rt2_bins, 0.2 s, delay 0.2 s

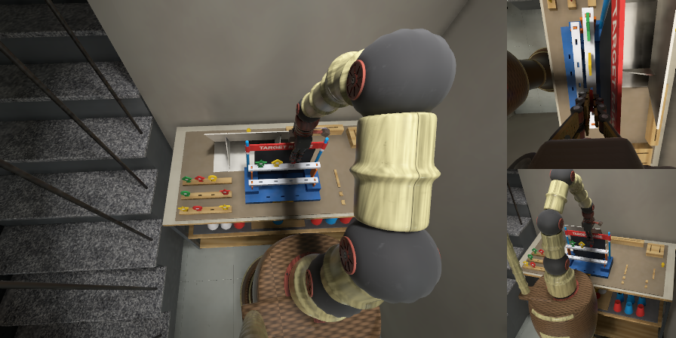R 505 -57 245, -1 1 -100, 100 -9 -1, 5. Base. Camera 43 181 1036, 48 -7 -88, -14 -99 0

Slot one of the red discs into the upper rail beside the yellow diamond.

0 128 128 127 128 128 128 255 128 128 128
